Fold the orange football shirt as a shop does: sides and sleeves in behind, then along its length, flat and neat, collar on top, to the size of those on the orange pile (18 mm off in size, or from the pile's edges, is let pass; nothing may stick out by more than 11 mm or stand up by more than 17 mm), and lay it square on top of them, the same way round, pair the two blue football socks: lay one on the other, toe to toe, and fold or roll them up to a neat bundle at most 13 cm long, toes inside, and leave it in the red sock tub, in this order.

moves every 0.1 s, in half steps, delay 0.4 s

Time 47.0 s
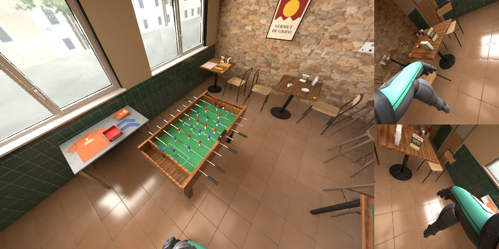C548 R377798174496600499401496487096t515488623i521606624m504606625r487607622l472604602e459782234 L408799068497600500599503513096t515512623i521394624m504394625r487393622l472396602e514777081

hold
R505494510t500505501i500495501m500495500r500495500l500497502 L491494518t500495501i500505501m500505500r500505500l500503502
R505490520500500498500t500510501i500490501m500489500r500489500l500492504 L476488537500500498500t500490501i500510501m500511500r500511500l500508504
R507486528t500511501i500488501m500488500r500488500l500491504 L463484554t500489501i500512501m500512500r500512500l500509505
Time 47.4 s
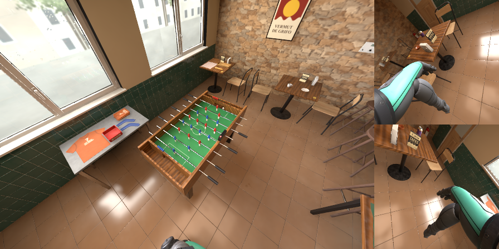C548 R375798175496600499401496488096t515488623i521606624m504606625r487607622l472604602e458782234 L405799069497600500599503512096t515512623i521394624m504394625r487393622l472396602e511777081

R510484533500500496500t500513500i500488500m500488500r500488500l501492504 L457480566500502498500t500487500i500512500m500512500r500512500l500508504
R512482537t500512500i500489500m500488500r500488500l501494503 L456478570500502496500t500488500i500511500m500512500r500512500l501507503
R512482535502500496500t500502500i500500499m500499500r500494500l500495502 L458480568t500498500i500500499m500501500r500506500l501506502
R510484531t500513500i500494500m500496500r500493500l500491502 L463482558502500498500t500487500i500506500m500504500r500507500l500508502
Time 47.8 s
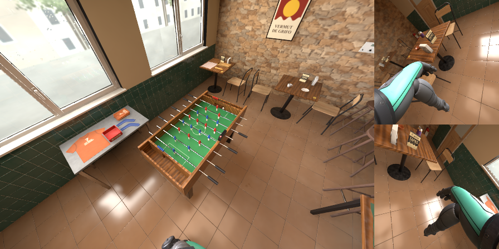C548 R376796177497600499401497488088t515495624i521598626m504599625r488599622l472599605e459782236 L402797074497600500599503512088t515505624i521402626m504401625r488401622l472401605e506778081

R509488522500500498500t500503500i500498500m500498500r500498500l500498501 L472486545t500497500i500502500m500502500r500502500l500502500
R505494512t500504500i500494500m500495500r500497500l500498500 L483492523t500496500i500506500m500505500r500503500l500503500
R502496504t500501500i500498500m500499500l499501499 L496498508t500499500i500502500m500501500
Rt501516499i500492500m500496500l499500499 Lt501484499i500508500m500504500
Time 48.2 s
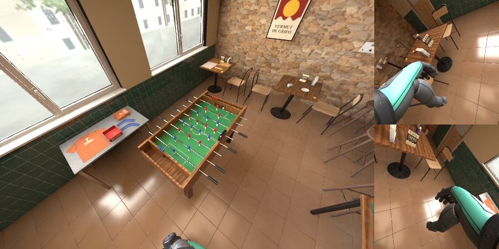C548 R378793185499600500401499488069t515505624i521589625m504589625r488587622l473590609e460781240 L393793089499600500599501511069t515495624i521411625m504411625r488413622l473410609e494779083

Rt499500500i500499500m500498500l499505498 Lt499500500i500501500m500502500r500501500
Rt500497500m500498500l499503498 Lt500503500m500502500
Rm500499500l499503498 B501500499
Rl499502499 Lt500504500 B504500497
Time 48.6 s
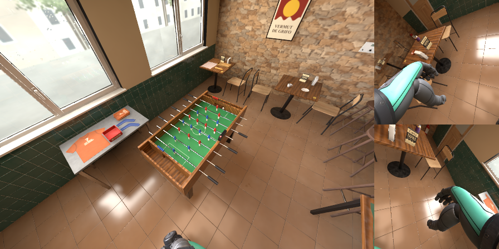C548 R379792187499600500401499488058t515511625i521584625m504586625r488584622l473583611e460781242 L390792093500600500599500511058t515489625i521416625m504414625r488416622l473414609e491779084

Rl499503498 B506500496
Rl499503498 L496500500 B508501495
Rl499503498 B511501493
Rl499503498 B513501490
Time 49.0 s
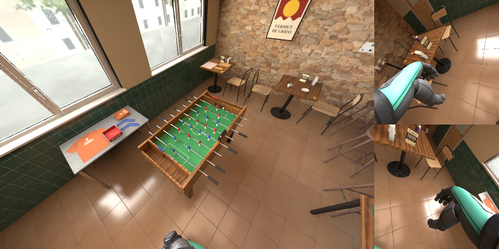C548 R379791188499600500401499489056t515512625i521582625m504583625r488584622l473583611e460781242 L390792093500600500599500511056t515488625i521418625m504417625r488416622l473414609e490779084

Rl499504498 B515501489
Rl499504498 B517502488
Rl499504498 B520502486
B522502484
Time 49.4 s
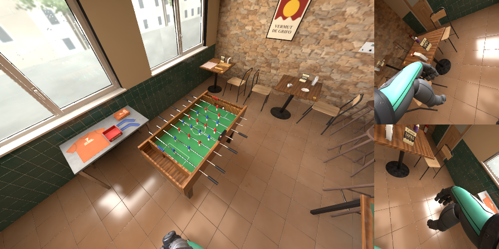C548 R376791189499600500400499490057t515511625i521583625m504583625r488584622l473582611e457781242 L384791094500600500600500509057t515489625i521417625m504417625r488416622l473414609e484779083

B524502483
B526502482
B528502480
B530502479
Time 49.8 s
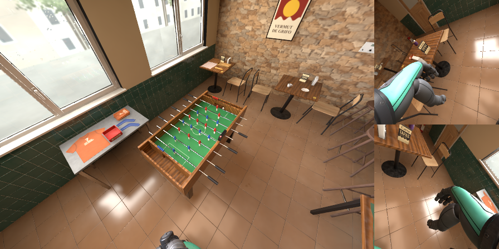C548 R370791192499600500400499494057t515511625i521583625m504583625r488584622l473582611e453781241 L375791097500600500600500506057t515489625i521417625m504417625r488416622l473414609e475779082

B532502477
B534502476
B536503475
B537503474
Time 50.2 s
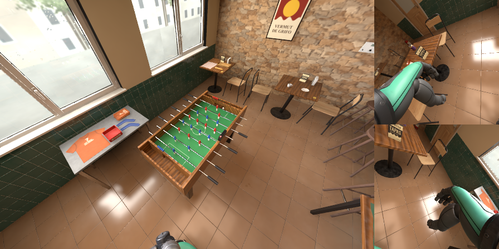C548 R360791196499600500400499499057t515511625i521583625m504583625r488584622l473582611e446781242 L360792101500600500600500500057t515489625i521417625m504417625r488416622l473414609e460779082

B538503473
B540502472
B542503471
B543503470
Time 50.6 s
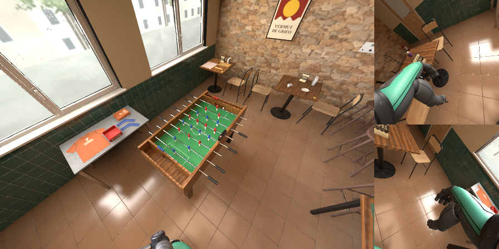C548 R346791205499600500400499507057t515511625i521583625m504583625r488584622l473582611e434781243 L339791110500600500600500492057t515489625i521417625m504417625r488416622l473414609e433779082

B543503469
B544503469
B545503468
B546503468
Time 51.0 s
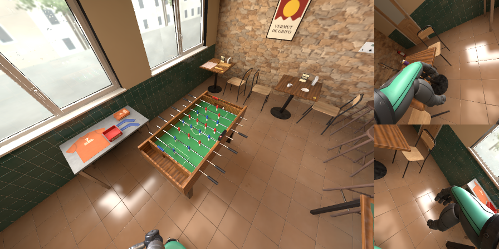C548 R332791214499600500401499516057t515511625i521583625m504583625r488584622l473582611e423781245 L317791121500600500599500484057t515489625i521417625m504417625r488416622l473414609e408779085

B547503467
B547503467
B547503466
B548503466
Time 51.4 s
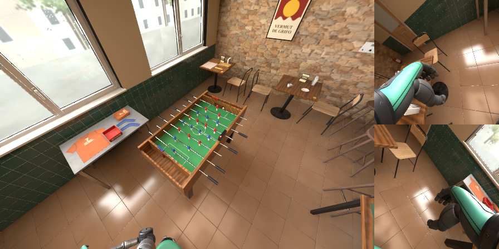C548 R318791226499600500403499525057t515511625i521583625m504583625r488584622l473582611e411781248 L294792135500600500597500475057t515489625i521417625m504417625r488416622l473414609e381779091

B548503466
B548503467
B548503466
B548503466
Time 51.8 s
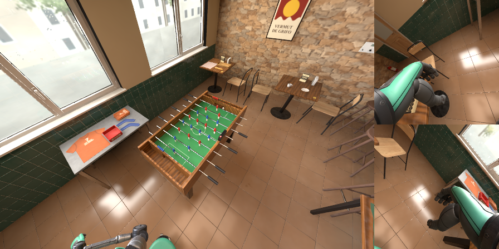C548 R304792241500600500406500534057t515511625i521583625m504583625r488584622l473582611e399781253 L271792152500600500594500465057t515489625i521417625m504417625r488416622l473414609e353779100

B547503467
B546503468
B546502467
B545502468
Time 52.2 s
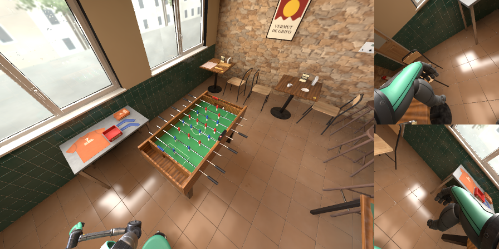C548 R291791257500600500410499544057t515511625i521583625m504583625r488584622l473582611e387781260 L249792172500600500590500456057t515489625i521417625m504417625r488416622l473414609e326779111

B544503469
B543503469
B543503470
B542503471
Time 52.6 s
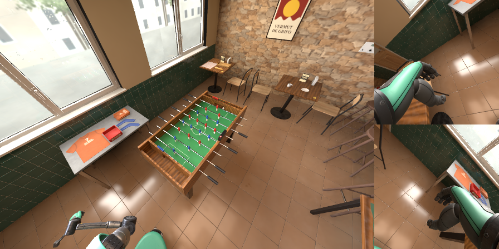C548 R281791273500600500415499552057t515511625i521583625m504583625r488584622l473582611e377781267 L231792193500600501585500447057t515489625i521417625m504417625r488416622l473414609e302779125

B540503472
B538503472
B537503474
B536502475
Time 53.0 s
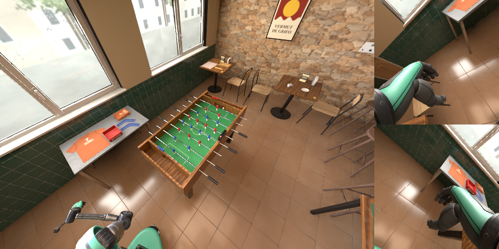C548 R274792288500600500419500559057t515511625i521583625m504583625r488584622l473582611e370781272 L217792211500600500580500440057t515489625i521417625m504417625r488416622l473414609e285779136

B534502476
B532502477
B530502479
B528502480
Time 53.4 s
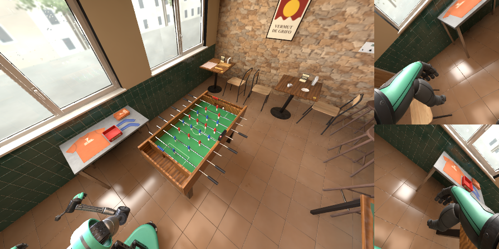C548 R266792304500600500425500566057t515511625i521583625m504583625r488584622l473582611e360781281 L203792234500600500575500433057t515489625i521417625m504417625r488416622l473414609e262779154

B526502482
B524502483
B522502484
B520502486
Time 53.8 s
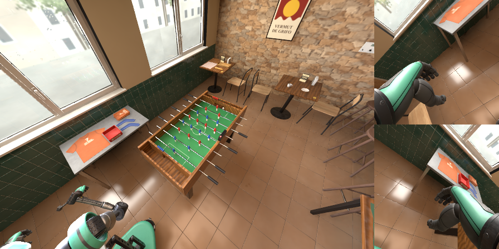C548 R262792317500600500430500571057t515511625i521583625m504583625r488584622l473582611e355781287 L195792251500600500570500429057t515489625i521417625m504417625r488416622l473414609e248779167

B518502488
B515501489
B513501491
B511501493
